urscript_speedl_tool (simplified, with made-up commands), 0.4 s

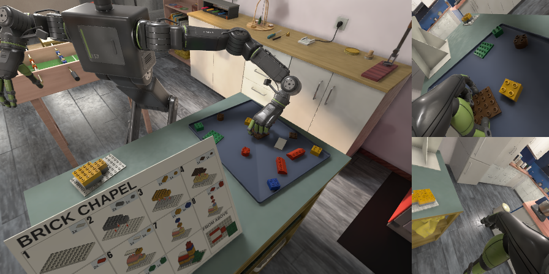R -593 400 628, 0 100 0, -22 0 -98, 96, tips 15 -12 123, 21 106 124, 4 106 125, -13 107 122, -28 104 102. L 228 614 684, 2 100 1, 85 -2 53, 35, tips 16 -12 111, 15 -81 112, 7 -43 68, -10 -41 60, -21 -40 55. Base. Camera 626, 1 69 73, 100 -1 0

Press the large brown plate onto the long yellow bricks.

right: speedl(in_tool([-0.001, -0.001, 0.000, 0.00, 0.00, 0.00]), a=5)
right: rq_move(0)
right: set_thumb([0.000, 0.000, 0.000])
right: set_index([0.000, 0.000, 0.000])
right: set_middle([0.000, 0.000, 0.000])
right: set_ring([0.000, 0.000, 0.000])
right: set_little([0.000, 0.000, 0.000])
left: speedl(in_tool([0.021, -0.107, -0.120, 0.00, 0.00, -0.04]), a=5)
left: rq_move(201)
left: set_thumb([-0.001, -0.009, -0.003])
left: set_index([0.001, 0.007, -0.003])
left: set_middle([0.000, -0.001, -0.003])
left: set_ring([0.000, 0.000, -0.003])
left: set_little([-0.001, -0.001, -0.002])
set_base([0.000, 0.000, 0.000])
